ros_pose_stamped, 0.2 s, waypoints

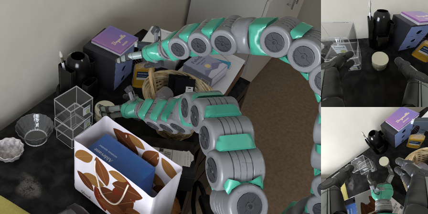R 772 -162 352, 71 7 -70, -26 -90 -35, 95, tips 0 -57 145, 12 56 146, -12 56 147. L 809 -124 161, 88 -6 -48, -7 -100 0, 95, tips 0 57 146, 12 -55 147, -12 -55 147. Camera 33 705 1244, 42 -60 -69, -74 -66 13
right_pose: {position: {x: 0.7719, y: -0.1620, z: 0.3524}, orientation: {x: -0.903, y: 0.190, z: -0.368, w: 0.114}}
right_gripper: {position: 0.0952}
right_thumb: {thumb_x: 0.0000, thumb_y: -0.0567, thumb_z: 0.1454}
right_index: {index_x: 0.0115, index_y: 0.0556, index_z: 0.1463}
right_middle: {middle_x: -0.0115, middle_y: 0.0556, middle_z: 0.1470}
left_pose: {position: {x: 0.8086, y: -0.1237, z: 0.1612}, orientation: {x: 0.860, y: -0.030, z: 0.510, w: 0.017}}
left_gripper: {position: 0.0947}
left_thumb: {thumb_x: 0.0000, thumb_y: 0.0565, thumb_z: 0.1458}
left_index: {index_x: 0.0115, index_y: -0.0552, index_z: 0.1467}
left_middle: {middle_x: -0.0115, middle_y: -0.0554, middle_z: 0.1468}

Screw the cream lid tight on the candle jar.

finished: true
